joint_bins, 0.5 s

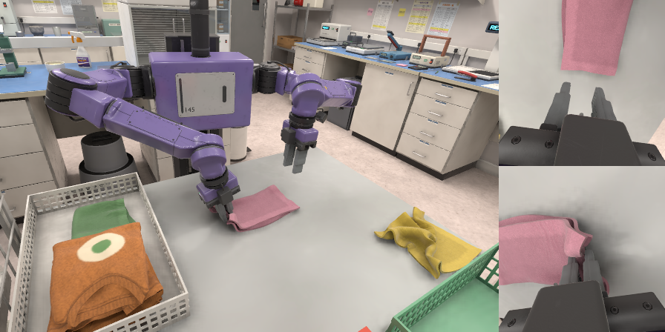R joints 104 27 65 95 -49 -71 66, 492 -32 807, -5 24 -97, 21 -95 -24, 10. L joints 86 51 105 112 -44 -123 23, 463 171 915, 0 -5 -100, -99 -17 1, 33. Torso joints 647. Base. Camera 1070 -202 1319, -80 32 -51, 34 94 5

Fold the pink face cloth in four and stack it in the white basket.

158 131 139 131 162 92 143 17 128 128 128 128 128 128 128 90 128 128 128 128
